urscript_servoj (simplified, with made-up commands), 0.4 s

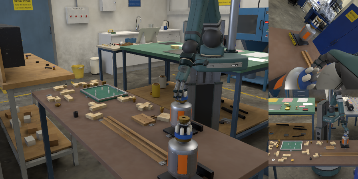R joints 38 23 134 -15 -4, 425 -269 192, -2 -4 -100, 82 -57 1, 68, tips 15 4 124, 21 87 125, 4 87 125. Torso joints 732. Base. Camera 1526 -570 569, -95 7 -29, 8 100 -2
servoj([0.6636, 0.4032, 2.3422, -0.2594, -0.0707])
rq_move(74)
set_thumb([0.015, 0.004, 0.124])
set_index([0.021, 0.087, 0.125])
set_middle([0.004, 0.087, 0.125])
set_torso([0.732])
set_base([0.000, 0.000, 0.0000])

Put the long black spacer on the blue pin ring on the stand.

servoj([0.6646, 0.3375, 2.3454, -0.1973, -0.0714])
rq_move(76)
set_thumb([0.015, 0.005, 0.124])
set_index([0.021, 0.088, 0.125])
set_middle([0.004, 0.089, 0.125])
set_base([0.000, 0.000, 0.0004])
